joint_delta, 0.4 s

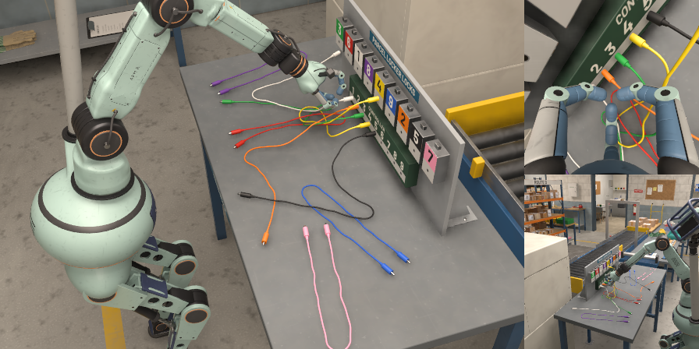R joints -10 22 105 -80 17 -104, 618 43 954, 66 -15 -73, -75 -17 -64, 17, tips 0 -16 133, 14 8 132, -15 8 132. Torso joints 218. Base. Camera 71 -1322 2088, 16 70 -70, 96 -28 -6

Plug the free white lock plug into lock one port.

R416480500660505368499t500500500i499500500m500500500
